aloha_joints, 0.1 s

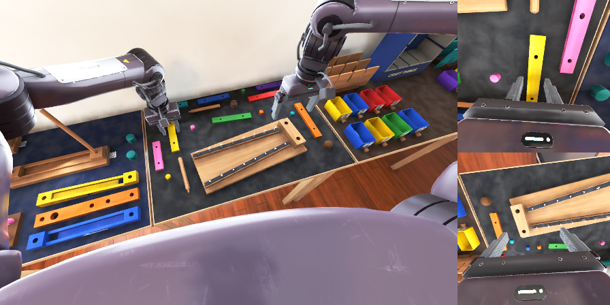R joints 131 51 -133 108 -73 20 136, 466 -282 942, 0 0 -100, -9 100 0, 110. L joints 94 16 -120 65 -64 16 148, 586 131 789, 0 0 -100, -11 99 0, 43. Torso joints 671. Base. Camera 122 -14 1364, 48 -9 -87, -19 -98 0
[1.645, 0.276, -2.098, 1.134, -1.125, 0.271, 2.584, 0.40, 2.279, 0.883, -2.317, 1.884, -1.282, 0.355, 2.365, 1.00, 0.671, 0.000, 0.000, 0.000]

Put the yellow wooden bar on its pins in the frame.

[1.620, 0.265, -2.103, 1.109, -1.111, 0.265, 2.576, 0.03, 2.279, 0.883, -2.317, 1.885, -1.282, 0.354, 2.365, 1.00, 0.671, 0.000, 0.000, 0.000]
